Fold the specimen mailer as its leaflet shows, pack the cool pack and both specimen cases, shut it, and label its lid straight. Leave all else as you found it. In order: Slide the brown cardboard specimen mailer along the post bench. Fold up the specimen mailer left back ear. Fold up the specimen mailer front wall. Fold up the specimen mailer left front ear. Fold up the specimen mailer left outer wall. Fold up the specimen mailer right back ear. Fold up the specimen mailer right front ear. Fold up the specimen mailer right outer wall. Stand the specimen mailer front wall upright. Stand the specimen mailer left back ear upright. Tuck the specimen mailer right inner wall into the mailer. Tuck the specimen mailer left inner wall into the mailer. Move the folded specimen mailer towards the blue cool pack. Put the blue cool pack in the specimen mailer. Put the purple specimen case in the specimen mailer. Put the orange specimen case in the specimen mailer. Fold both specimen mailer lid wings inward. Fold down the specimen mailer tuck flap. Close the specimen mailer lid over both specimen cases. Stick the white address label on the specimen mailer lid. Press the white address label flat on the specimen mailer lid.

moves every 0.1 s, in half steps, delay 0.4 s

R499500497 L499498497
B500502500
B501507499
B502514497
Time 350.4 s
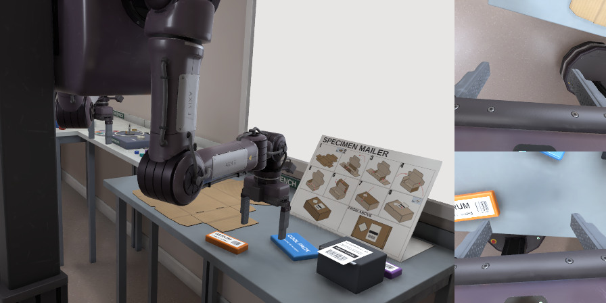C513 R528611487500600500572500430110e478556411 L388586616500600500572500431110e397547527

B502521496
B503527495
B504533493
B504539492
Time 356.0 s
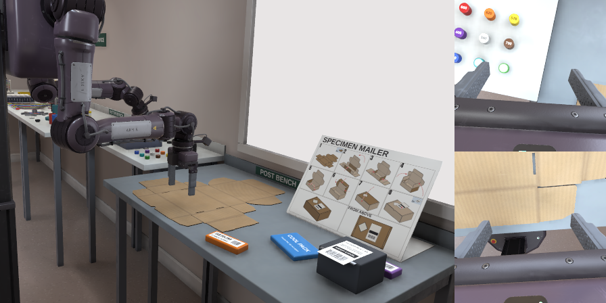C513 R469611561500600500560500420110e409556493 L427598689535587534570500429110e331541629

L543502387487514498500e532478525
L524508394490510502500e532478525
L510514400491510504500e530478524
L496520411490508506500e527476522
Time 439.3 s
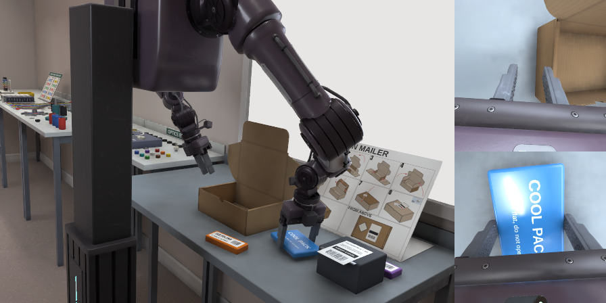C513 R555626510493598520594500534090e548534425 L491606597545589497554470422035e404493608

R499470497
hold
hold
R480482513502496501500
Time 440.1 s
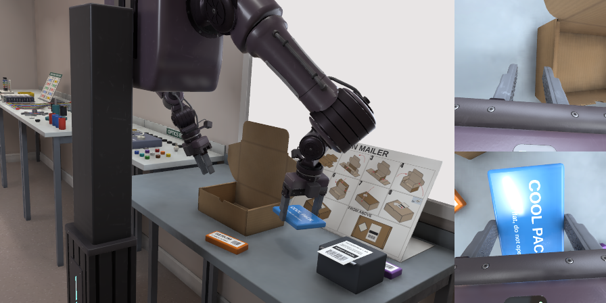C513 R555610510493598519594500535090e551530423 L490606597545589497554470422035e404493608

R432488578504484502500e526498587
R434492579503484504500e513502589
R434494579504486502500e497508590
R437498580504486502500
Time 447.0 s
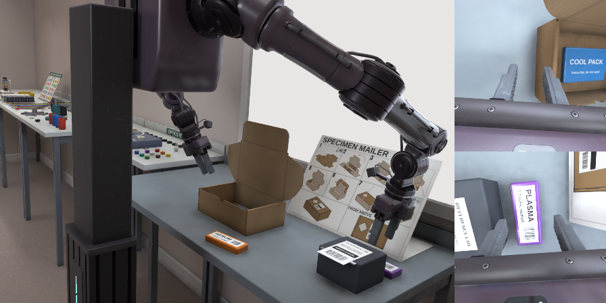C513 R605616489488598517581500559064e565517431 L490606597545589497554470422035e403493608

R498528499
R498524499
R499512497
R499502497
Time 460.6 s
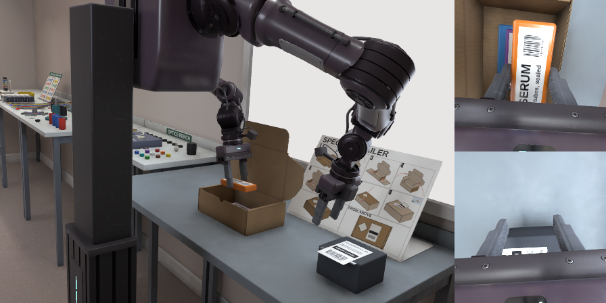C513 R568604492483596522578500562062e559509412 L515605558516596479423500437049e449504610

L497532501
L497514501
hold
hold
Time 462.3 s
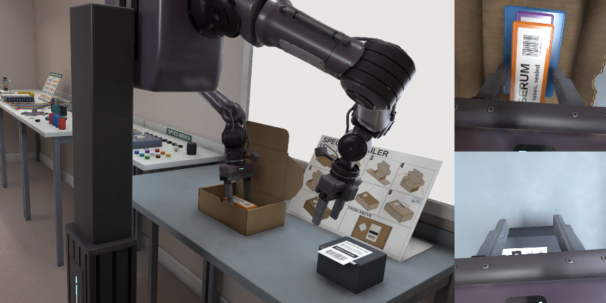C513 R568604492483596522578500562062e559509411 L517620563513598483422500438062e455510606

R510490561521500520506 L414492502500500500478
R511488568527500522500 L412510501501500503500
R512486571529502523500 L426518501
R512486571529502523500 L445520497
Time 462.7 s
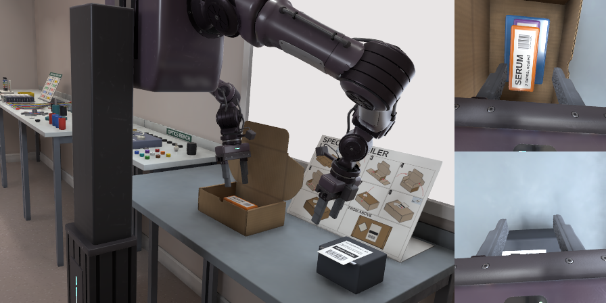C513 R568604495480595525578500562062e559510412 L512604562518596479422501438062e447502611

R511488572529500523500 L468516497
R512488573529500523500 L486508497
R513488572529502523500
R512488571529502523500
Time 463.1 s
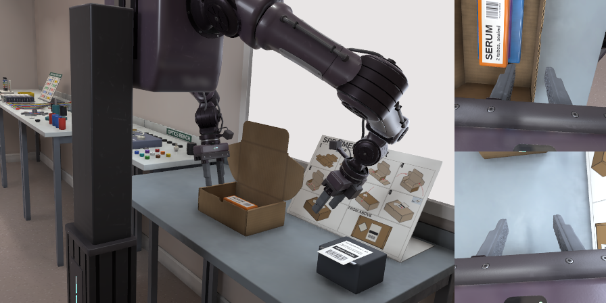C513 R571601512463581545579502562068e561517422 L494607562516596480422500438040e430500613

R510488570529500523500
R507488571528500525500
R503488566522502518500e509494603
R490492555513502509500e501494561
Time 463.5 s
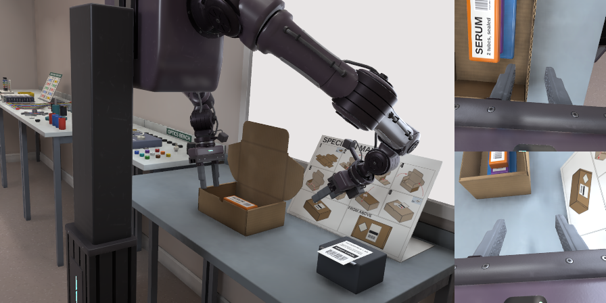C513 R574599526451564559579503562068e562521432 L493608562516597479422500438040e429500613

R483496534506502505500
R487498512
hold
R497498496
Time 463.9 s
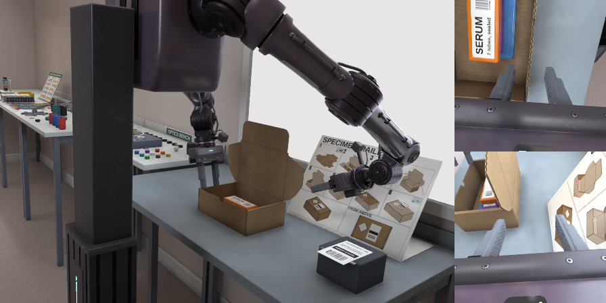C513 R576597542443544569578503562068e564522454 L493608562516596479422500438040e429500613

hold
hold
hold
hold
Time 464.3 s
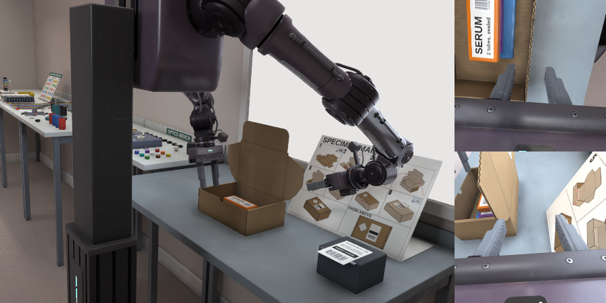C513 R574597545442542570578504562068e564523457 L493608562516596479422500438040e429500613

R496496496
hold
hold
hold
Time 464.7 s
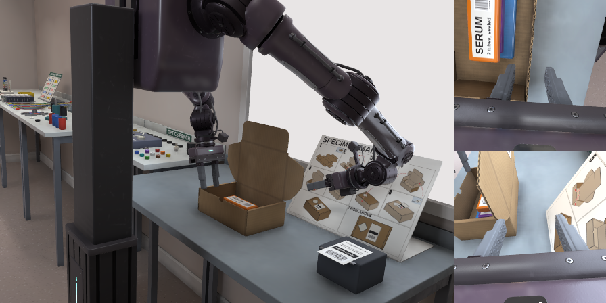C513 R574597545442542570578504562068e564523457 L493608562516596479422500438040e429500613

R484496514 L498522499502502501489
R475496528501500498500 L498546499502502501480
R481498520 L498552499e523522494
R491498504 L498544499e521518495
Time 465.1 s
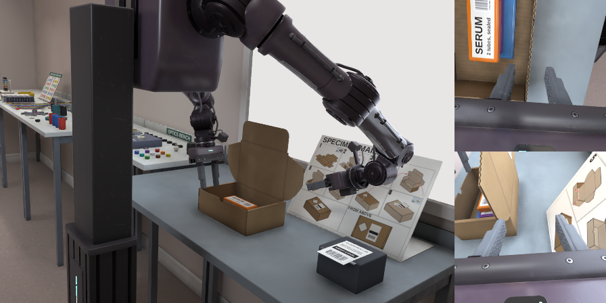C513 R574597545442542570578504562068e564523456 L493608562516596479422500438040e429500613

L499526497e513512497
hold
hold
L498498499501500498480
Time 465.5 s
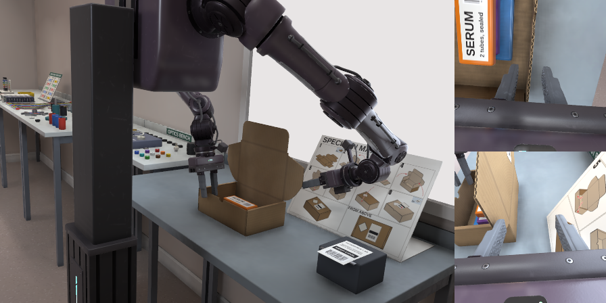C513 R571597549443542570578503562068e563524456 L493617562515597480421500438025e432504612

hold
hold
hold
R495498497501500498500
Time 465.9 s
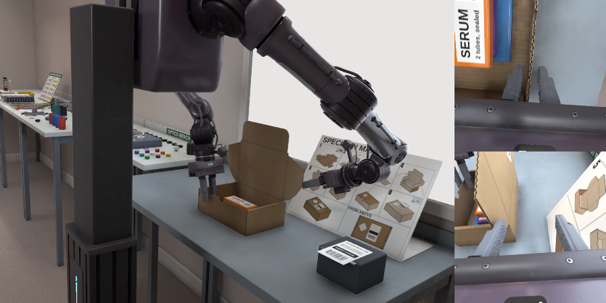C513 R571597549443542570578503562068e563525456 L493619562516597480421500438013e433506611

R478496487506500492500
R463494475513500484500
R454492470514500480500
R450494475513500484500
R445494490509500491500
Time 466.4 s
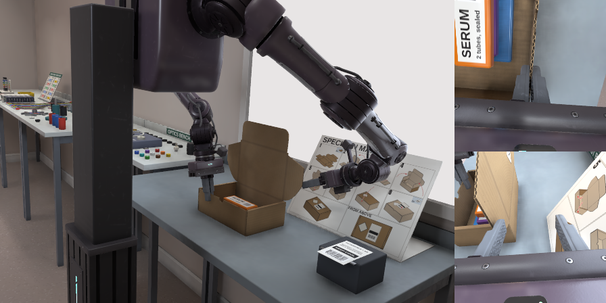C513 R570597549443542570578503562068e563525455 L493619562516597480421501438003e433506611

R442492504503500499500
R445484520497500505500
R453476528496500507500
R457470532496500507500
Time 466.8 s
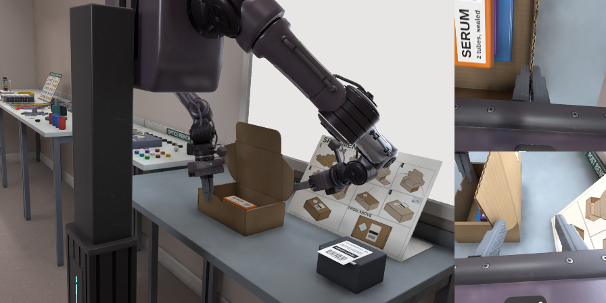C513 R562596543448543574578487561068e557530437 L493619562516597480421501439003e433506611

R461470534497500505482
R461472534 L500500500500500500500
R462476535499500502460
R470484534500500500460
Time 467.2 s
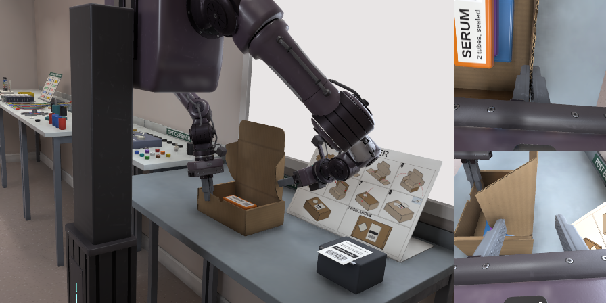C513 R551593546448542574578488562068e554532434 L493619562516597480421500438003e433505611

R479490532500502500460
R489494521500502500460
R498496513500500500490
R502498505500500500472
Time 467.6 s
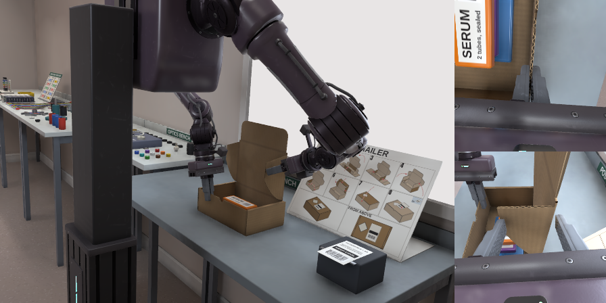C513 R543587554447542573578491562062e553534436 L493619562516597480422500438003e433506611

hold
hold
hold
hold
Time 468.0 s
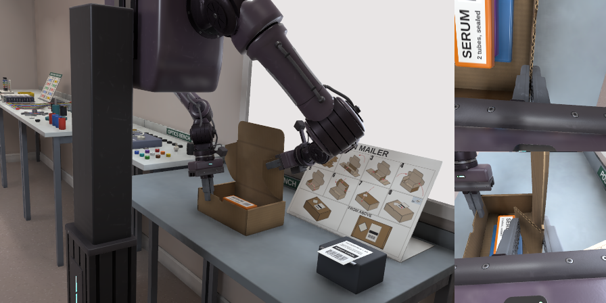C513 R540586559447542573578492562025e552535440 L493619562516597480422500438003e433506611

R498500499
hold
hold
L500500496500500500520
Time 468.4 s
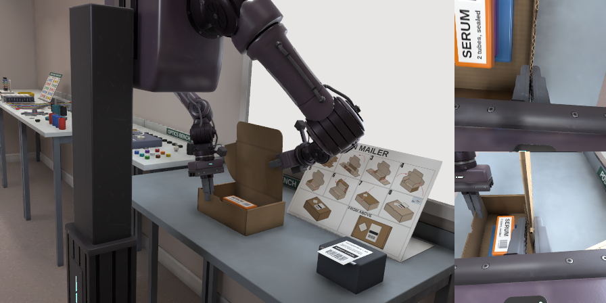C513 R541586559447542573578492562009e553535440 L493619562516597480421500438003e433506611

hold
hold
hold
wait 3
L497498501
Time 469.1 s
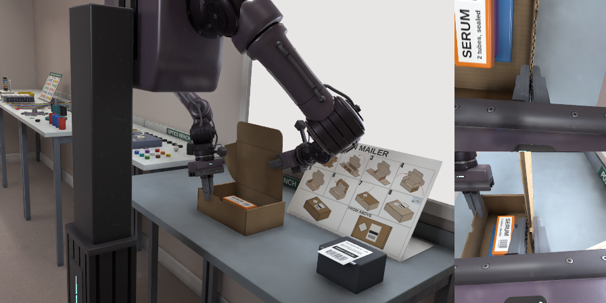C513 R541586559446542573578491562008e553535440 L493619562516597480421500438004e433506611

R496500498504502497500 L497484501
R492502494506502492500 L498458499
R492502494506502492500 L497442510497494496500
R496500496 L495440533490486493500
L490450555487480491492
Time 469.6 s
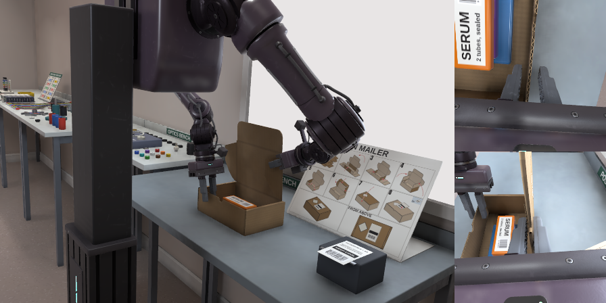C513 R541586559447542573578491562008e553535440 L493619562516597480421500438023e433506611

R498500499 L487466567483476489500
L487474570482472487487
L489476571482472487500
L488476572482472487485
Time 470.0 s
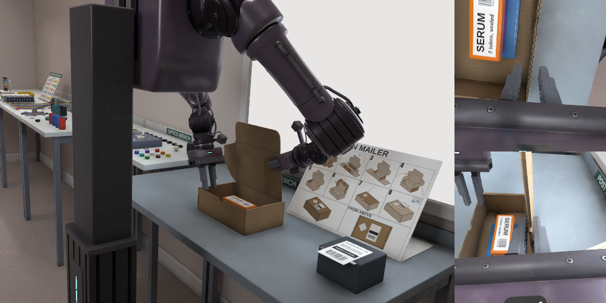C513 R540586559449542575578486561008e552535438 L492609565519596478425500434023e425500613

L488478572481472488500
L489476571482472487500
L491476572482472487483
L506476572479472487500
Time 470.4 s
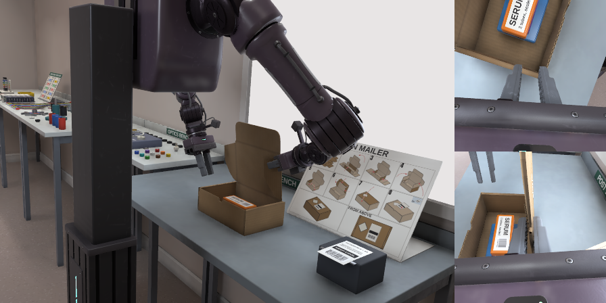C513 R540586559449542575578486561008e552535438 L490602581533590471439497421023e408493610

L531476572477474488500
L550476570476478490500e535510515
L563474567476478490500e545514518
L562478547480482490500e543518517
